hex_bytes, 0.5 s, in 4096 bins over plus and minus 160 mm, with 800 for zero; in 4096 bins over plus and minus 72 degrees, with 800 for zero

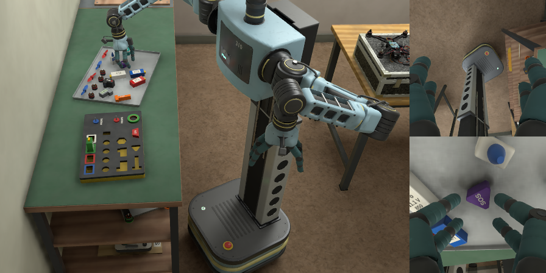R -321 1163 1682, 16 99 -3, 19 0 98, 40, tips 19 -28 131, 19 28 131, -19 28 131, -19 -28 131. L 222 872 815, 0 100 0, -99 0 15, 112, tips 19 66 131, 19 -66 131, -19 -66 131, -19 66 131. Base. Camera 2046, 2 70 72, 100 -3 0

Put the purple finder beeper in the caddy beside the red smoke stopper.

80680C813800800800D7680089C80080077180080077080080089D800800800800800800800000800800800800800800800800800800800800800800800
